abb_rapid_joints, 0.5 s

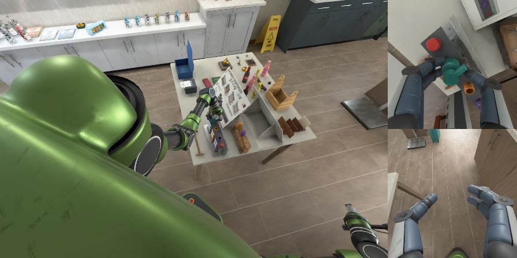R joints 41 -6 114 45 -66 68, 512 -494 307, 59 -49 -65, -64 -77 0, 57, tips 0 -38 146, 12 37 146, -12 36 146. L joints 17 26 62 39 -91 86, 614 315 170, 0 1 -100, 24 -97 -1, 23, tips 0 20 144, 12 -21 146, -12 -20 146. Torso joints 818. Base. Camera 84 44 1008, 39 34 -86, 65 -76 0
T_ROB_R: MoveAbsJ [40.5,-6.1,113.9,45.2,-66.3,67.7], vmax, fine, tool0;
T_ROB_R: g_MoveTo 57.2;
T_ROB_R: Set_thumb [0.0,-37.7,145.6];
T_ROB_R: Set_index [11.5,36.7,146.4];
T_ROB_R: Set_middle [-11.5,36.5,146.5];
T_ROB_L: MoveAbsJ [17.3,26.3,62.2,39.5,-91.1,86.2], vmax, fine, tool0;
T_ROB_L: g_MoveTo 23.1;
T_ROB_L: Set_thumb [0.0,19.9,144.3];
T_ROB_L: Set_index [11.5,-20.7,146.2];
T_ROB_L: Set_middle [-11.5,-19.9,145.8];
Set_torso [818.1];
Set_base [0.0,0.0,0.0];

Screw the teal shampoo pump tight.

T_ROB_R: MoveAbsJ [40.5,-6.0,113.8,45.1,-66.3,67.8], vmax, fine, tool0;
T_ROB_R: g_MoveTo 57.6;
T_ROB_R: Set_thumb [0.0,-37.7,145.7];
T_ROB_R: Set_index [11.5,36.6,146.5];
T_ROB_R: Set_middle [-11.5,36.7,146.5];
T_ROB_L: MoveAbsJ [12.8,43.0,33.2,15.3,-113.4,23.6], vmax, fine, tool0;
T_ROB_L: g_MoveTo 8.3;
T_ROB_L: Set_thumb [0.0,5.8,139.3];
T_ROB_L: Set_index [11.5,-8.2,143.0];
T_ROB_L: Set_middle [-11.5,-9.4,142.7];
Set_base [0.0,0.1,0.0];
